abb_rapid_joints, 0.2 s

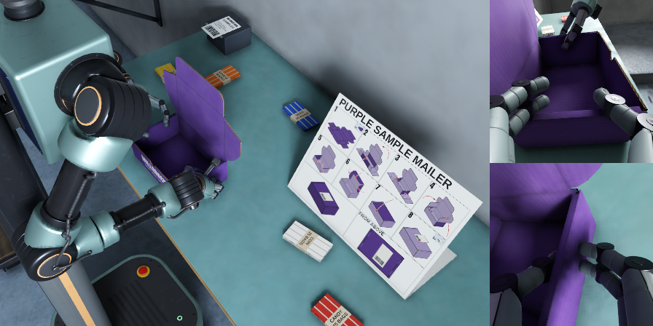R joints -43 -4 125 34 -52 64, 311 -120 50, 54 45 -71, 27 -89 -36, 15, tips 0 -17 144, 12 15 144, -12 15 145. L joints -21 16 102 86 -84 -16, 295 97 87, 0 -94 -33, -99 5 -14, 49, tips 0 34 146, 12 -33 146, -12 -33 147. Torso joints 851. Base. Camera -157 -857 1150, 41 50 -77, 77 -63 0
T_ROB_R: MoveAbsJ [-42.6,-3.7,125.4,34.0,-52.4,64.0], vmax, fine, tool0;
T_ROB_R: g_MoveTo 15.0;
T_ROB_R: Set_thumb [0.0,-17.2,143.7];
T_ROB_R: Set_index [11.5,14.9,144.5];
T_ROB_R: Set_middle [-11.5,14.8,144.7];
T_ROB_L: MoveAbsJ [-20.9,16.2,102.4,86.4,-83.7,-15.8], vmax, fine, tool0;
T_ROB_L: g_MoveTo 49.4;
T_ROB_L: Set_thumb [0.0,33.8,145.7];
T_ROB_L: Set_index [11.5,-32.6,146.5];
T_ROB_L: Set_middle [-11.5,-32.8,146.7];
Set_torso [851.4];
Set_base [0.0,0.0,0.0];

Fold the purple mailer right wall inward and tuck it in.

T_ROB_R: MoveAbsJ [-41.6,-2.3,123.2,36.0,-50.6,63.6], vmax, fine, tool0;
T_ROB_R: g_MoveTo 0.1;
T_ROB_R: Set_thumb [0.0,10.5,129.2];
T_ROB_R: Set_index [11.5,-0.5,138.6];
T_ROB_R: Set_middle [-11.5,-5.9,135.7];
T_ROB_L: MoveAbsJ [-20.9,15.9,101.5,86.1,-83.3,-17.3], vmax, fine, tool0;
T_ROB_L: g_MoveTo 52.1;
T_ROB_L: Set_thumb [0.0,36.6,145.7];
T_ROB_L: Set_index [11.5,-32.9,146.5];
T_ROB_L: Set_middle [-11.5,-32.3,147.0];
Set_torso [850.5];
Set_base [0.0,-0.1,0.0];
